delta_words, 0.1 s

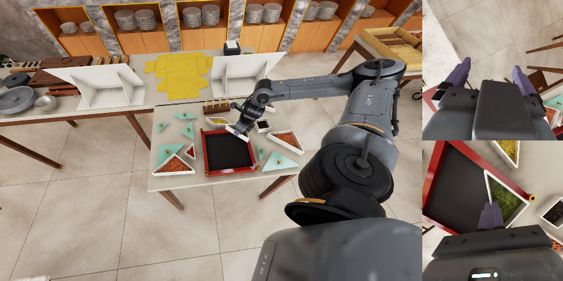R 135 677 466, -17 98 12, 61 1 79, 3. L -647 489 29, -44 87 24, 48 0 88, 94. Base. Head -61 58. Camera 774, 0 85 52, 100 0 0

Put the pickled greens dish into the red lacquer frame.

R right 3 down 20 away 1 tipaway 0 close 3 L down 1 B500500500
